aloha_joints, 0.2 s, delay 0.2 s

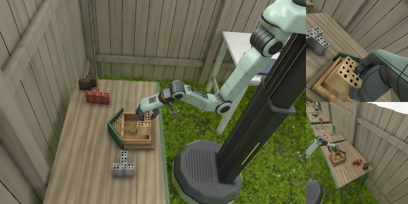R joints -22 8 117 -15 -90 8, 572 153 178, 2 -13 -99, 99 12 1, 29, tips 20 31 148, 30 79 150, 8 79 149, -14 52 68. Torso joints 722. Base. Camera 583 955 1174, -3 -68 -73, -99 -7 10
[-0.385, 0.144, 2.048, -0.262, -1.574, 0.134, 0.25, 0.020, 0.031, 0.148, 0.030, 0.079, 0.150, 0.008, 0.079, 0.149, -0.014, 0.052, 0.068, 0.722, 0.000, 0.000, 0.000]

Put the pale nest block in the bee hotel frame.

[-0.377, 0.116, 1.999, -0.255, -1.497, 0.146, 0.12, 0.023, 0.063, 0.138, 0.028, 0.062, 0.145, 0.007, 0.063, 0.143, -0.014, 0.052, 0.068, 0.722, 0.000, 0.000, 0.000]
